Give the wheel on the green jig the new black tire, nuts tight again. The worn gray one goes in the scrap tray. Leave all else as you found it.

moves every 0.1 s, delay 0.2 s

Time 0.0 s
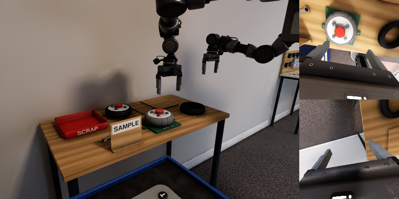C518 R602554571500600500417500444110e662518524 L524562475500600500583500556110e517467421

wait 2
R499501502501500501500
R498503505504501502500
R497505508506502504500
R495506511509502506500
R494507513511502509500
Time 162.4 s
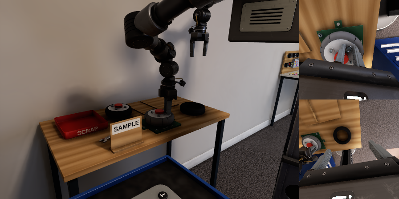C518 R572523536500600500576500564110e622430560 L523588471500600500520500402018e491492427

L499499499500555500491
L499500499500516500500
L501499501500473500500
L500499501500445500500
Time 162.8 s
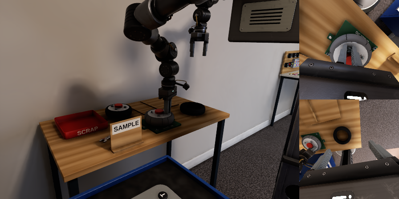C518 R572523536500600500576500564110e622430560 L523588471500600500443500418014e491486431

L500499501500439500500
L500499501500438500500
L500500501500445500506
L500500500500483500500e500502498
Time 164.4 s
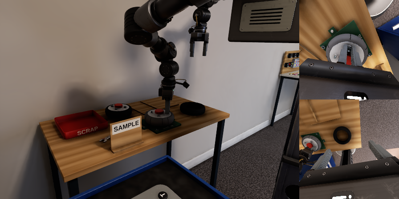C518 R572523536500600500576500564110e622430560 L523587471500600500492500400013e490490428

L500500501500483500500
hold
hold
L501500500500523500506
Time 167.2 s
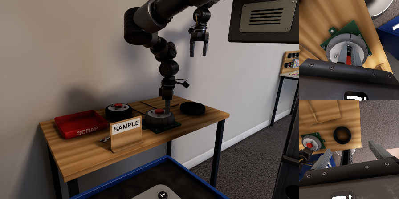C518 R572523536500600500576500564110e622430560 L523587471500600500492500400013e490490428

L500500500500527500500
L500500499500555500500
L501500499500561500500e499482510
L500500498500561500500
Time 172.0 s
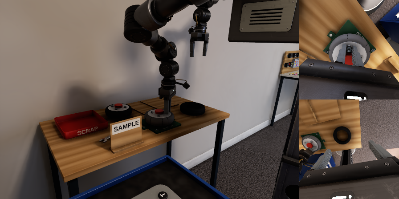C518 R572523536500600500576500564110e622430560 L523587471500600500460500408019e490488430

L500500501500445500500
L500500501500438500500
L500500501500437500500
L500500501500446500506e501512494
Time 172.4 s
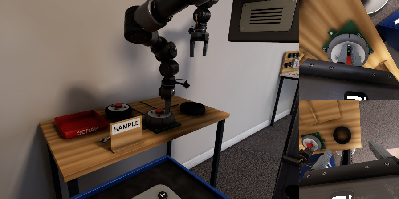C518 R572523536500600500576500564110e622429560 L523587471500600500481500402013e490489429

L500500501500484500500
L500500500500527500500
L500499499500555500500
L500499498500561500500
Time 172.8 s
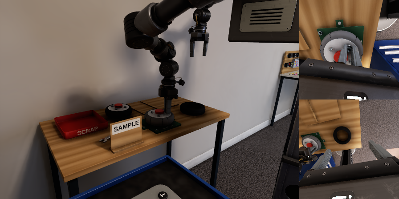C518 R572523536500600500576500564110e622430560 L523587471500600500534500406013e491493427

L500500498500561500500
L500500498500555500491e499482508
L500500500500516499500
L501499501500473499500
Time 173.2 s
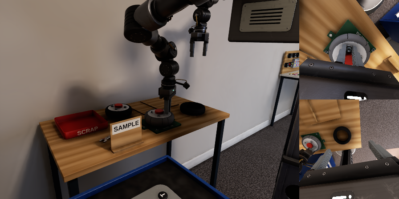C518 R572523536500600500576500564110e622430560 L523587471500600500450500413019e490488430

L500500501500445500500
L500500501500438500500
L500500501500437500500
L500500501500445500506
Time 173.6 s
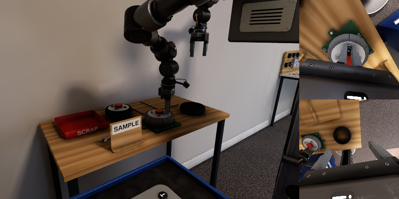C518 R572523536500600500576500564110e622430560 L523587471500600500481500402013e490488429

L500500500500483500500
L500500499500527500500e499490505
L500500499500555500500
L500500499500562500500
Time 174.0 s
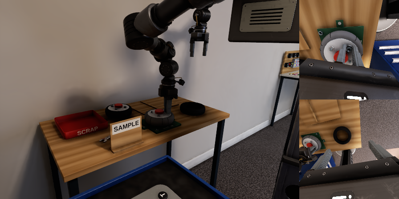C518 R572523536500600500576500564110e622430560 L523587471500600500528500404019e491494426

L500500498500562500500
L500499498501554500489
L500499500500515500500
L501499500500473500500
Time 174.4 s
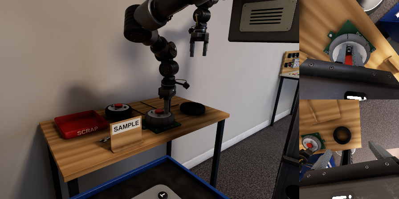C518 R572524536500600500576500564110e622430560 L523587471500600500459500409019e490488430

L500499501500446500500e500512494
L500499501500439500500
L500498502500438500500
L500498501500441500504e501511494
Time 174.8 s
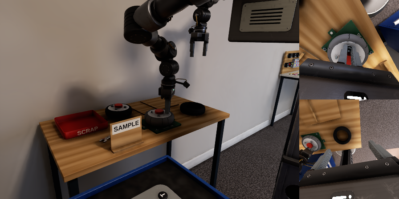C518 R572523536500600500576500564110e622430560 L523587471500600500481500402012e490489429

L500499500500461500500
L500500500
L500500500500497500500
hold
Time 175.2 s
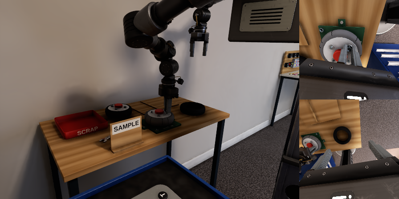C518 R572523536500600500576500564110e622429560 L523586471500600500545500411012e490493427

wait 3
L502494500500502500500
L504488499500505500500e497485506
L508490499500510500500e499481510
L512496497500515500500e503486511
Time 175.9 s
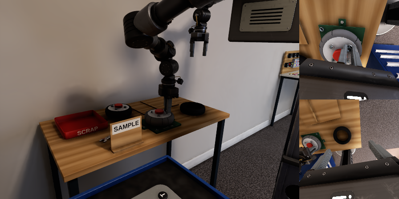C518 R572523536500600500576500564110e622430560 L523586471500600500545500411012e490493427

L516501497499518500500
L516501497500520500500
L516502497500520500500
L516502497500520500500
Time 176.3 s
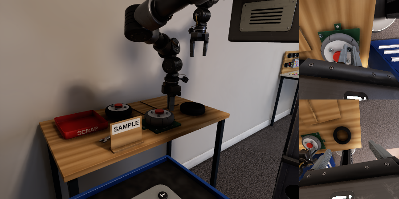C518 R572523536500600500576500564110e622429560 L527583471500600500528500404012e491487430

L516502497500520500500
L516504497500520500500
L513517497500516500500
L509532498500510500500
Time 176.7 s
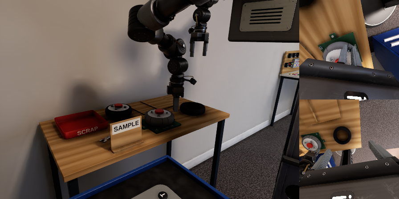C518 R572523536500600500576500564110e622429560 L534584470500600500502500400012e494487433

L504537499500505500500
L501533499
L500524500
L500515500
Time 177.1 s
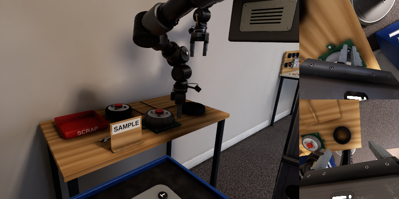C518 R572523536500600500576500564110e622429560 L537594469500600499486499401012e498493434

L500506500
hold
hold
hold
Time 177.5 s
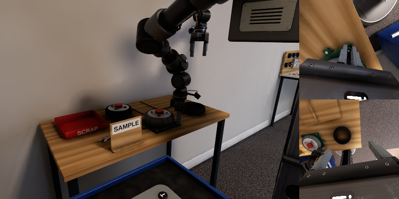C518 R572523536500600500576500564110e622429560 L537601469500600500485500401012e501498433

L500501500
hold
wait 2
L500501500500500500510
L500501500500500500509
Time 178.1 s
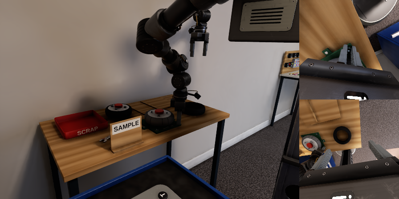C518 R572523536500600500576500564110e622429560 L538601469500600500485500401012e501498433

hold
hold
hold
hold
L500490500
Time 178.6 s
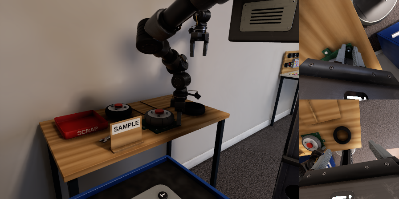C518 R572523535500600500576500564110e622429560 L538601469500600500485500401021e501498433

L500476500
L499459501
L497452501500498500534
L487459502500488500500
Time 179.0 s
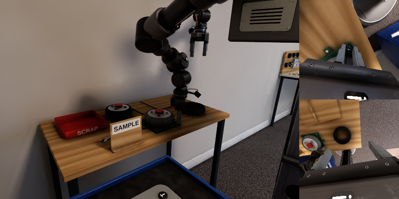C518 R572523536500600500576500564110e622429560 L538598469500600500485500401021e499496434

L474474503500476500500
L462490504499466499500
L457499505499461499500
L460503505500463500500
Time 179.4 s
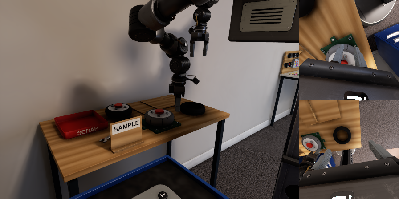C518 R572523536500600500576500564110e622429560 L533582470500600500499500400038e493487433

L465502505500468501500
L474501504500476500500
L482501502500483500500
L492501501500491500500
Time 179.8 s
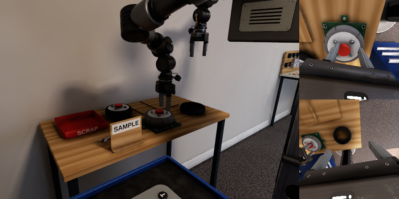C518 R572523536500600500576500564110e622429560 L518582472500600500546500411055e487488426

hold
hold
hold
hold
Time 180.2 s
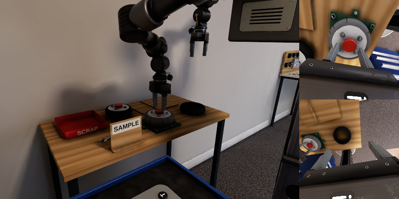C518 R572523536500600500576500564110e622429560 L513582472500600500560500420055e486488425

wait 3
L501509500
L501517500
L501519499
L500513500
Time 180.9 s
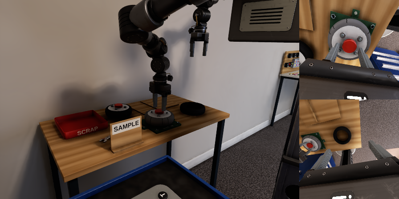C518 R572523536500600500576500564110e622429560 L513584472500600500560499420055e486489425

L500507500
L500503500
hold
hold
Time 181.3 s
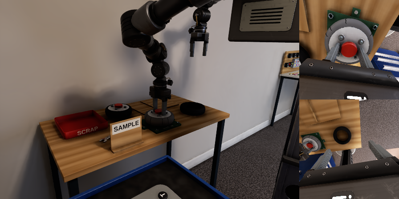C518 R572523536500600500576500564110e622429560 L513588472500600500560500420055e488492425

hold
L500501500500500500460
L500501500500500500460
L500501500500500500460
L500501500500500500460
L500501500500500500490
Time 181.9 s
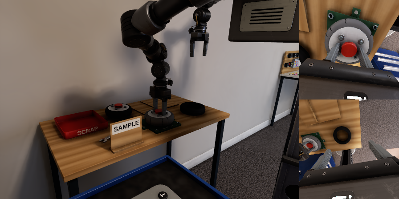C518 R572523536500600500576500564110e622429560 L513588472500600500559500420048e488492425

L500501500500500500490
L500501500500500500490
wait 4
L500498500
L500494500
L500491500
L500489500
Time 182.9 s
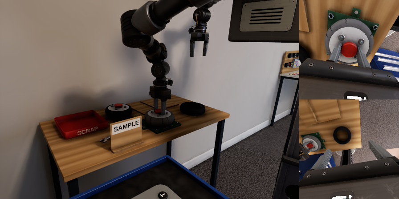C518 R572523536500600500576500564110e622429560 L513588472500600500559500420044e488492425

L500488499
L500486500
L500485500
L500487500
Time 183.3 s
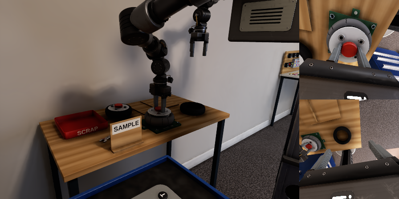C518 R572523536500600500576500564110e622429560 L513585472500600500559500420044e487490424

L500491499
Le498495501
hold
hold
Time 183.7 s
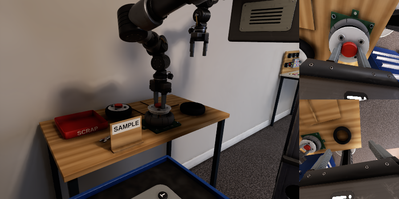C518 R572523536500600500576500564110e622429560 L513580472500600500559500420044e486488424

hold
L500489500e497488503
R499501498500500500460 L500478500e494475505
R494505491500500500460 L499465499500499500500e491461506
R486512483500500500460 L497461494500498500500e488460500
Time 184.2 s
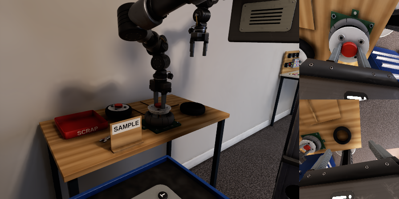C518 R572523536500600500576500564110e622430560 L513580472500600500560500420044e485486425

R477520472500501500460 L489463483500494500500e482465488
R469526464500501500460 L481473471500489499500e477469477
R465529460500501500472 L474481463500486499500e474475467
R464530458500501500500 L472486459500485499500
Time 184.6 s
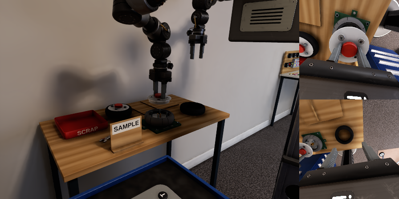C518 R567528530500600500577500564066e614432558 L512566470499600500562501422044e481472425

R466529459500502501500 L472487458499485500500
R467529459 L474488459499484500500
R467530459500502501500 L474487460500484500500
R467530460e453525468 L474488459500485500500
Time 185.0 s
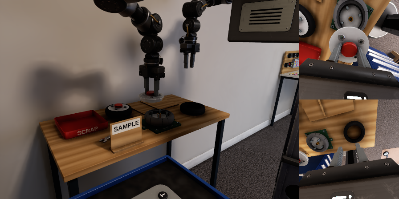C518 R554539515501600500578500563038e592440552 L502560455500600500576500435044e471465410

R466530459e455525464 L472488458500485500500
R466530460501501500500e458524462 L472489459499485500500
R466531459 L473489460500485500500
R468531462500502500500 L476489463500486500500
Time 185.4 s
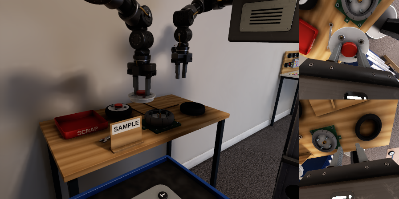C518 R541551499500600500579500561038e574450540 L491555440500600500588500452044e464461392

R475532469 L480490468500487500500
R483533479 L484491474499489500500e498491471
R491535489500500501500 L488493481499492500500e499493480
R496536497 L492495488500495500500e500495484
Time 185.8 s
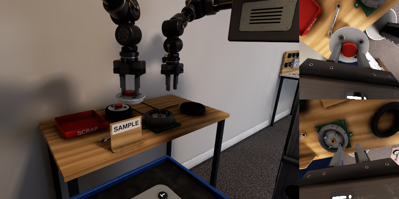C518 R528563485501600500580499560038e560461524 L481551425500600501595500470044e461458373

R499533500 L496497494
R501527501
R501515500
hold
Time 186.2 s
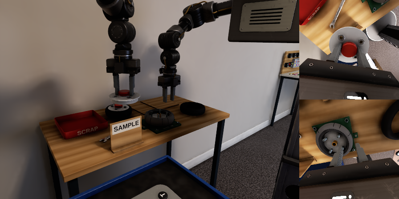C518 R525577482501600500580499560038e558472519 L477550419501600500598499478044e461456366

R500500500
hold
hold
R500508500
R500516500
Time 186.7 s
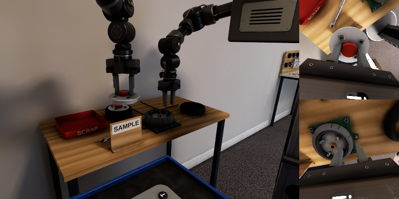C518 R526581482500600500580500560038e558475518 L477550419501600500598500478044e461456366

R501522499 L500499500
R501522499
R501520500
R501518500
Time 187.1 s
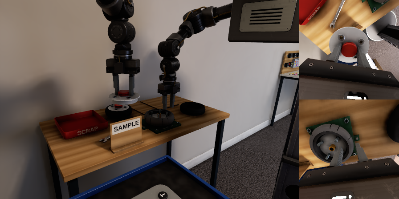C518 R525586482500600500580500560038e558479517 L477550419501600500598500478044e461456366

R501511500
hold
hold
hold
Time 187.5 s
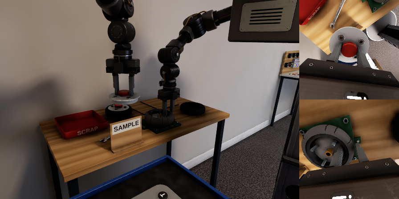C518 R526592482500600500580500560038e559484515 L477550419501600500598500478044e461456366

R500500501500500501462
hold
R501500500500500500500
hold
R500499499
